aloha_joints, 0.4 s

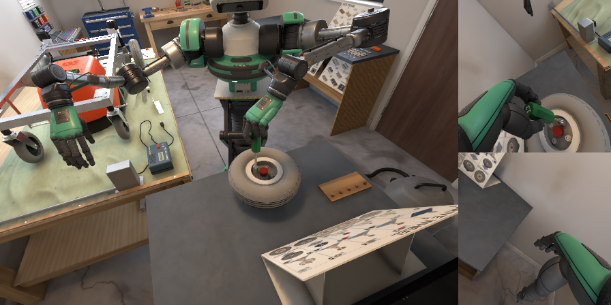R joints 64 51 -22 66 71 -87 -29, 584 -436 281, 0 0 -100, 89 46 0, 95, tips 15 -8 124, 21 102 126, 4 102 125, -12 103 122, -27 100 104. L joints 116 46 -109 106 102 -47 4, 490 61 259, 1 0 -100, -59 80 0, 24, tips 15 -26 125, 24 -65 126, 6 -65 125, -10 -43 56, -22 -42 51. Torso joints 319. Base. Camera 1016 50 690, -72 -11 -69, -8 99 -7
[2.032, 0.802, -1.899, 1.851, 1.780, -0.821, 0.074, 0.25, 0.015, -0.026, 0.125, 0.024, -0.065, 0.126, 0.006, -0.065, 0.125, -0.010, -0.043, 0.056, -0.022, -0.042, 0.051, 1.119, 0.895, -0.386, 1.157, 1.239, -1.524, -0.508, 0.99, 0.015, -0.008, 0.124, 0.021, 0.102, 0.126, 0.004, 0.102, 0.125, -0.012, 0.103, 0.122, -0.027, 0.100, 0.104, 0.319, 0.000, 0.000, 0.000]

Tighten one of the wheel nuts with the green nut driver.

[1.731, 0.648, -1.577, 1.438, 2.195, -1.285, -1.043, 0.10, 0.016, -0.042, 0.121, 0.022, -0.056, 0.123, 0.006, -0.060, 0.123, -0.010, -0.043, 0.056, -0.021, -0.041, 0.051, 1.116, 0.894, -0.386, 1.155, 1.240, -1.521, -0.510, 0.99, 0.015, -0.009, 0.124, 0.021, 0.102, 0.125, 0.004, 0.102, 0.125, -0.012, 0.103, 0.122, -0.028, 0.102, 0.104, 0.320, 0.000, 0.000, 0.000]
